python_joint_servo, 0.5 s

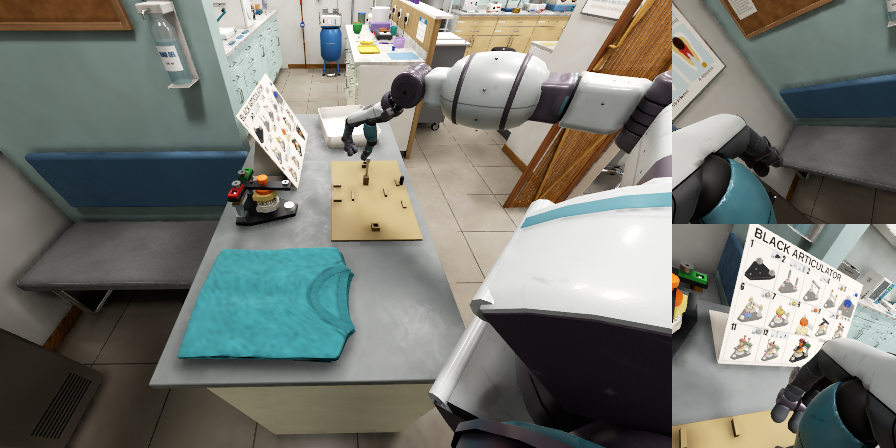R joints 105 96 -89 103 85 -44 6, 615 -641 155, 6 0 -100, 100 5 6, 24, tips 21 36 153, 33 80 154, 9 81 154. L joints 106 39 -45 106 61 -110 49, 721 175 467, 1 0 -100, -100 0 -1, 119, tips 22 14 152, 30 -130 154, 6 -130 154. Torso joints 487. Base. Head -47 45. Camera 167 -59 573, 48 -51 -71, -73 -68 0
right.servo_j([1.840, 1.667, -1.557, 1.800, 1.484, -0.764, 0.113])
right.gripper.move(0.024)
right.move_thumb(0.021, 0.036, 0.153)
right.move_index(0.033, 0.080, 0.154)
right.move_middle(0.009, 0.081, 0.154)
left.servo_j([1.846, 0.673, -0.783, 1.849, 1.057, -1.927, 0.847])
left.gripper.move(0.119)
left.move_thumb(0.022, 0.014, 0.152)
left.move_index(0.030, -0.130, 0.154)
left.move_middle(0.006, -0.130, 0.154)
torso.move(0.487)
base.move(0.000, 0.000, 0.000)
head.move(-0.818, 0.794)

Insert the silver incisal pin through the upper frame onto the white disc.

right.servo_j([1.900, 1.688, -1.632, 1.706, 1.634, -0.738, -0.114])
right.move_thumb(0.021, 0.035, 0.154)
right.move_index(0.033, 0.079, 0.155)
left.servo_j([1.848, 0.673, -0.783, 1.849, 1.058, -1.928, 0.846])
